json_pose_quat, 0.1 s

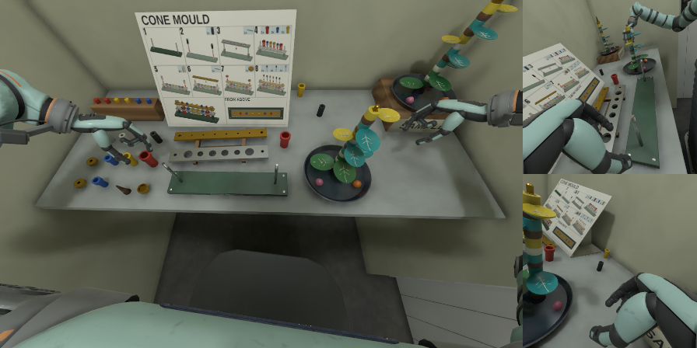R 503 -320 124, -18 39 -90, 90 43 0, 20, tips 12 16 105, 13 62 105, 6 37 62. L 372 333 134, -30 -29 -91, -70 71 1, 25, tips 13 -13 105, 13 -66 105, 5 -37 63. Base. Camera 179 10 466, 45 8 -89, 12 -99 -3
{"right": {"position": [0.503, -0.320, 0.124], "rotation": [0.184, -0.521, -0.825, -0.117], "gripper": 0.020, "thumb": [0.012, 0.016, 0.105], "index": [0.013, 0.062, 0.105], "middle": [0.006, 0.037, 0.062]}, "left": {"position": [0.372, 0.333, 0.134], "rotation": [0.198, 0.370, -0.904, 0.077], "gripper": 0.025, "thumb": [0.013, -0.013, 0.105], "index": [0.013, -0.066, 0.105], "middle": [0.005, -0.037, 0.063]}, "base": [0.000, 0.000, 0.000]}

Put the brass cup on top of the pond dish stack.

{"right": {"position": [0.503, -0.319, 0.124], "rotation": [0.184, -0.522, -0.825, -0.116], "middle": [0.006, 0.037, 0.063]}, "left": {"position": [0.351, 0.373, 0.101], "rotation": [0.166, 0.311, -0.934, 0.052], "gripper": 0.026}}
